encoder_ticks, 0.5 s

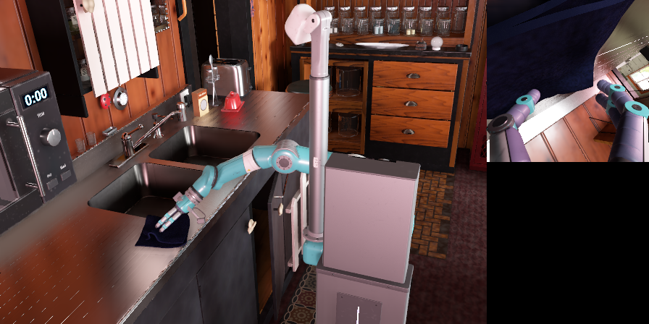R joints -101 71 47 60 38 -151, -178 640 947, -61 56 -56, -79 -37 50, 69, tips 0 -42 122, 10 41 123, -10 41 123. Torso joints 582. Camera -1278 -195 1839, 81 38 -45, 40 -91 -7
904,2860,2578,2725,2478,325,69,0,-42,122,10,41,123,-10,41,123,582

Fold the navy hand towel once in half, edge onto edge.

926,2837,2635,2765,2489,260,76,0,-48,122,10,42,123,-10,42,123,582
